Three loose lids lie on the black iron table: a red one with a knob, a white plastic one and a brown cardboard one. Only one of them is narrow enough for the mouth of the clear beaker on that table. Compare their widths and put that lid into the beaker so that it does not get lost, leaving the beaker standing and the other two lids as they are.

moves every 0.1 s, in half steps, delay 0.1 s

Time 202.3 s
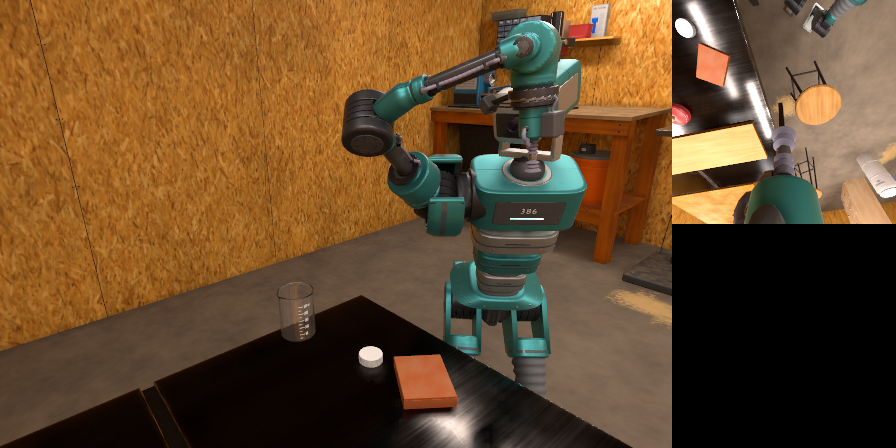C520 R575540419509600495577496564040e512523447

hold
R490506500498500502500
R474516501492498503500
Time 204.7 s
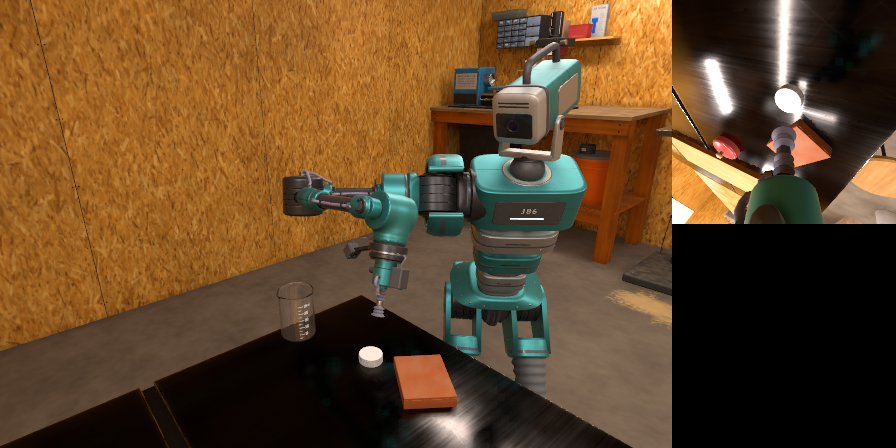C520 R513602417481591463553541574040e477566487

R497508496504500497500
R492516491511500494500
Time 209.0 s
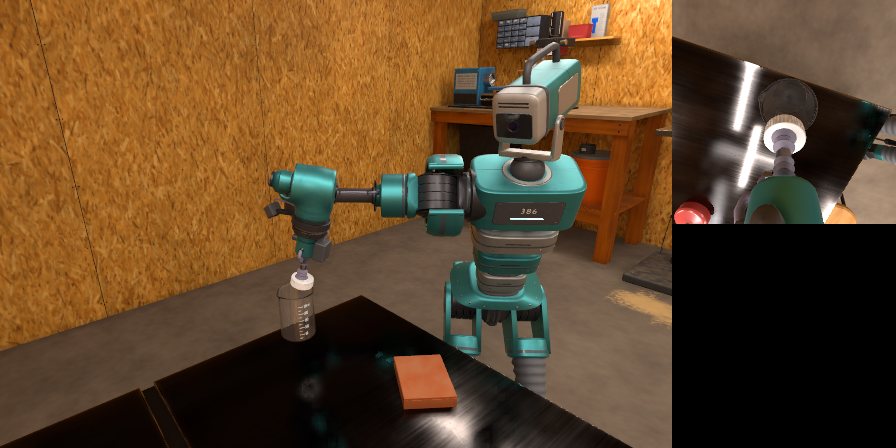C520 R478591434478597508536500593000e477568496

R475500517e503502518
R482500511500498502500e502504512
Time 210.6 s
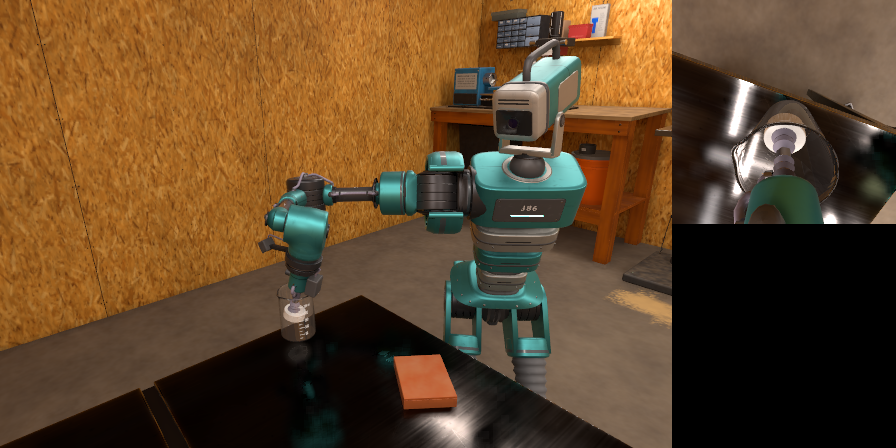C520 R473612437477597509535500594000e477570502

R500510500
hold
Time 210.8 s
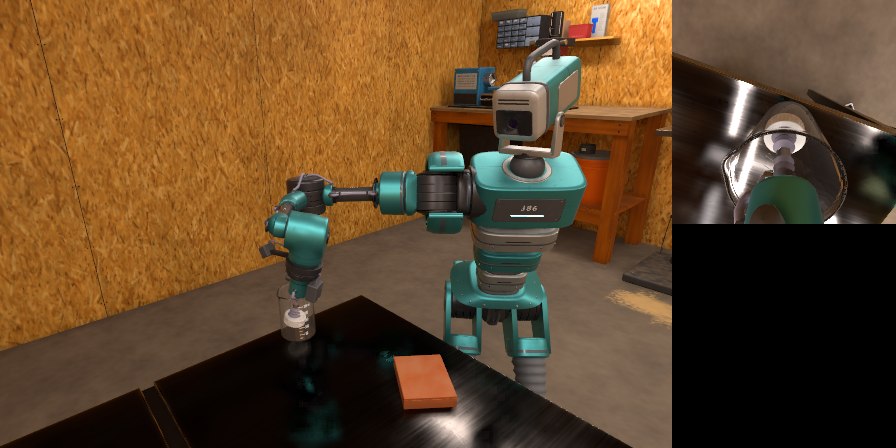C520 R473613437477597509535500594000e477570502

hold
R500500500500500500530
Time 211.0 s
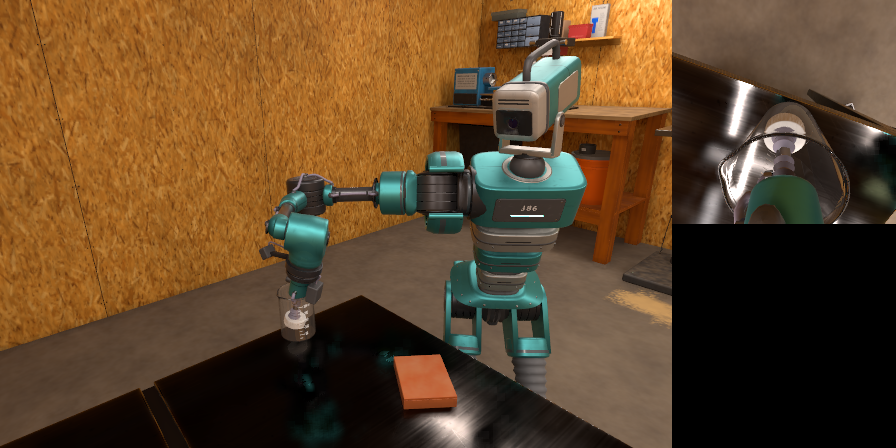C520 R473614437477597509535500594000e477570502

hold
hold
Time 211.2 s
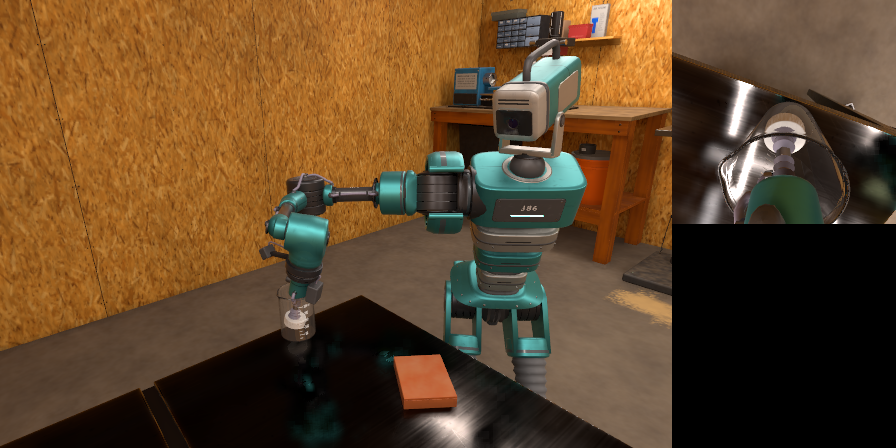C520 R473614437477597509535500594000e477570502

hold
R500494500
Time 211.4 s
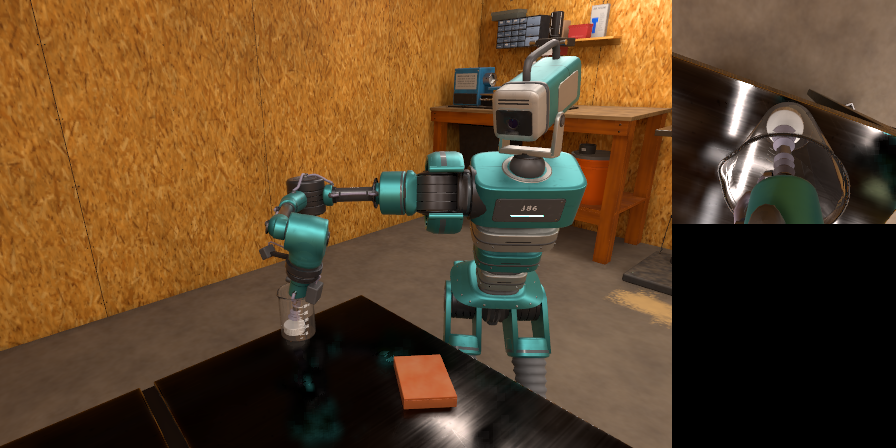C520 R473614437477597509535500594040e477570502

R500484500
R500468500
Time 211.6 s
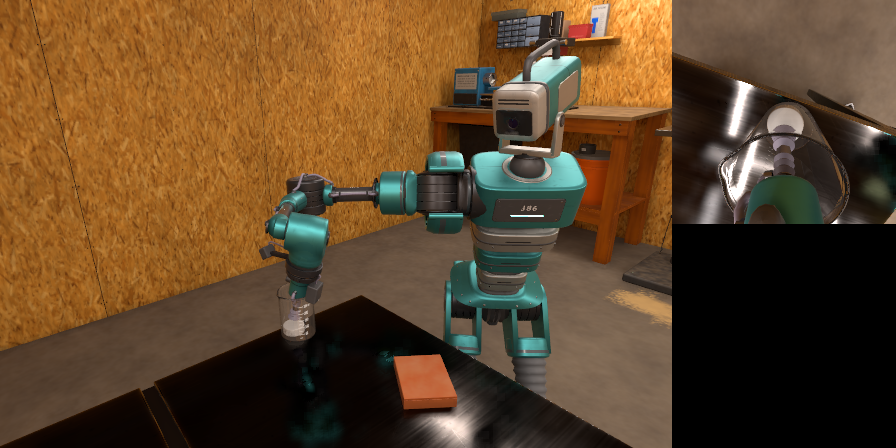C520 R473613437477597509535500594040e477570502

R500450500
R500434500498500500500
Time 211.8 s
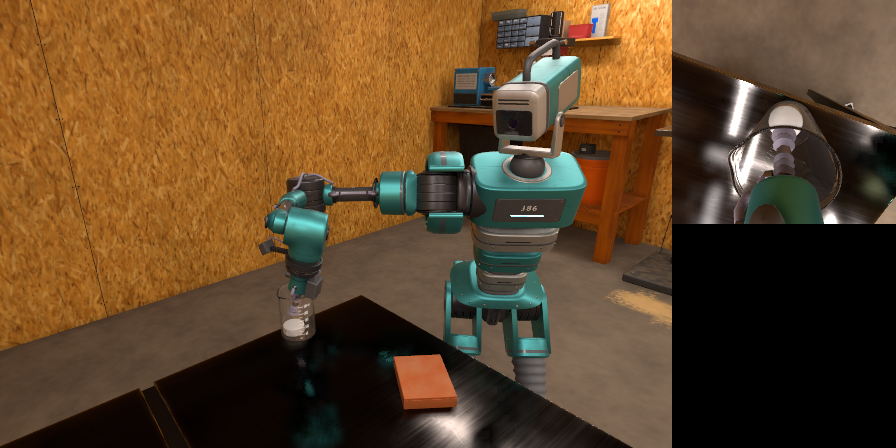C520 R473608437477597509535500594040e477570502

R502418500496500501500
R507412505490498502500
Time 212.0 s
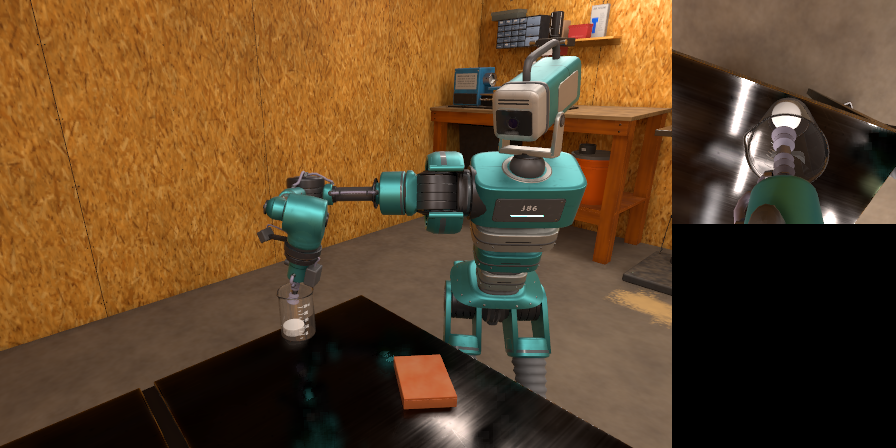C520 R473600437477597507535501594040e477569502

R516416511478496504500
R528426519472496505500
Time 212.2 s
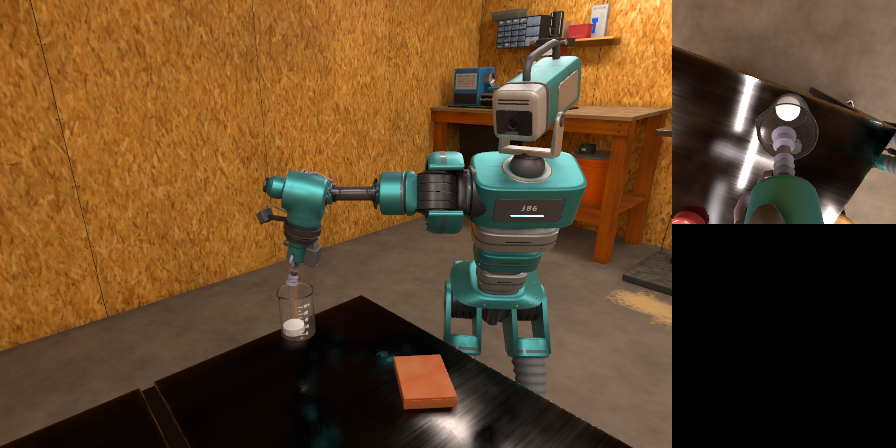C520 R475588438475597499533510594040e478569503

R538442528473498507500
R542458527476498504500
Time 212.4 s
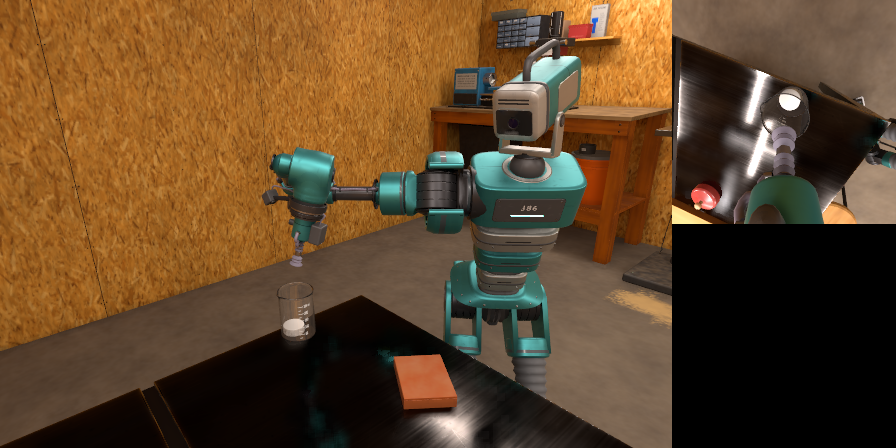C520 R478582440473596490532518593040e478570507

R535474522484498503500
R523486516492500501500
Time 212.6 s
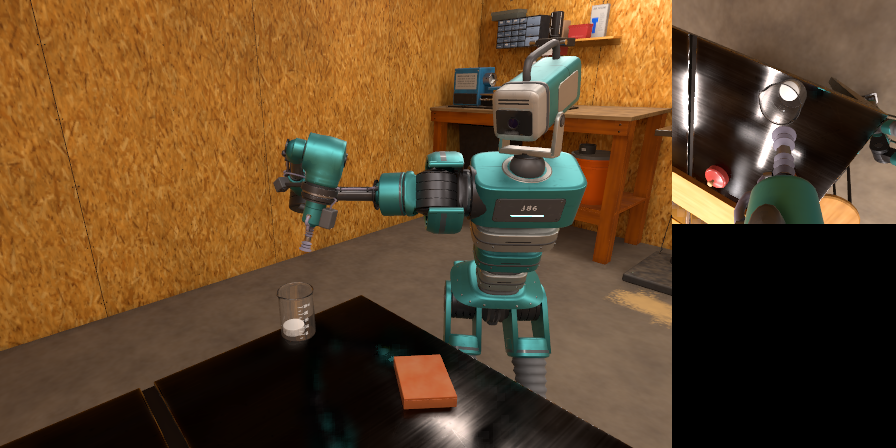C520 R483578443472594482531526591040e479571510

R510496508498500500500
R502500502
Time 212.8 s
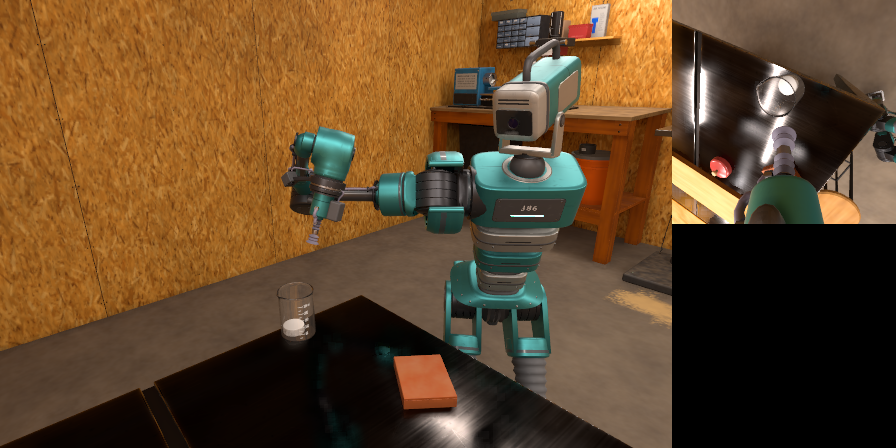C520 R485577444471594480531529591040e479571510

hold
hold
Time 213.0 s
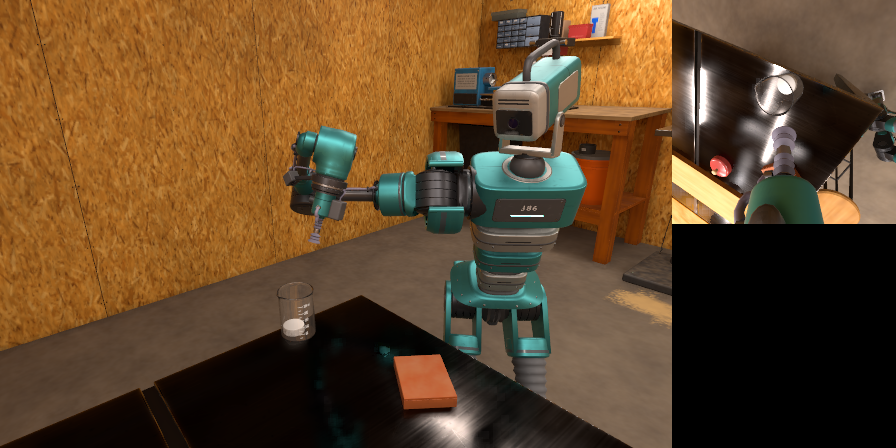C520 R485577445471594480530528591040e479571510

hold
hold
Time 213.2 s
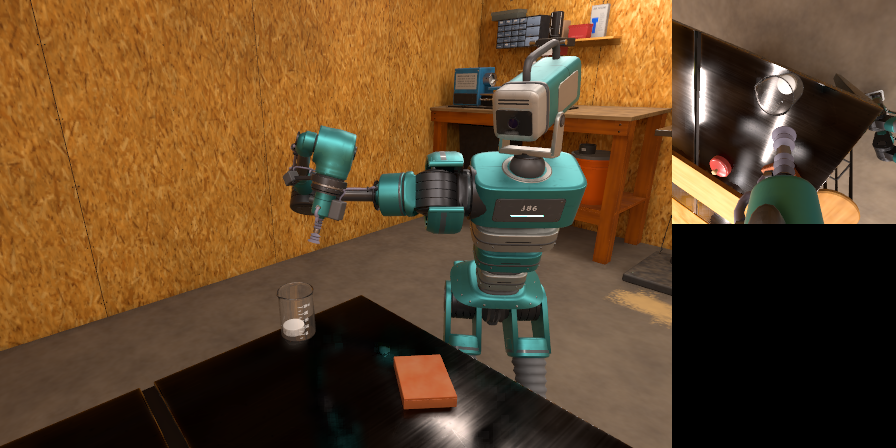C520 R485577445471594480530528591040e479571510

hold
hold
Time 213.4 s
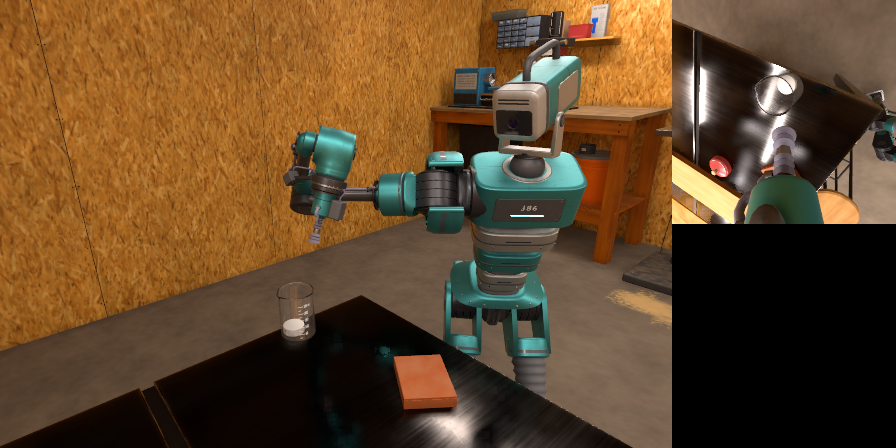C520 R485577445471594480530528591040e479571510

hold
hold
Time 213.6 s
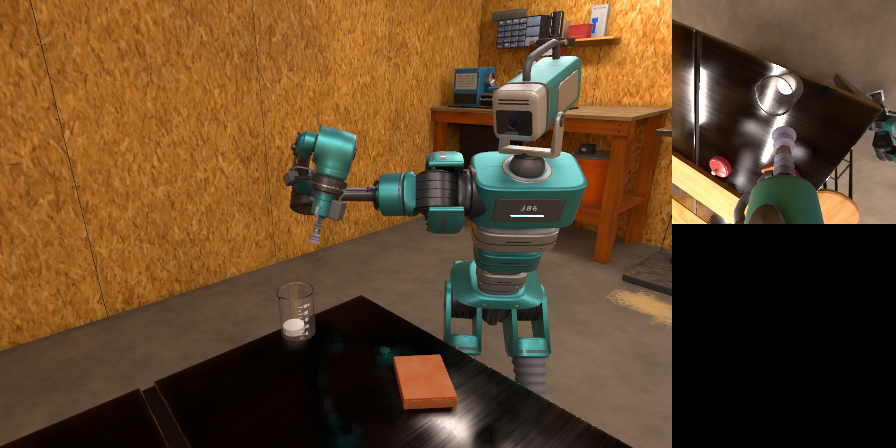C520 R485577445471594481530528591040e479571510

done
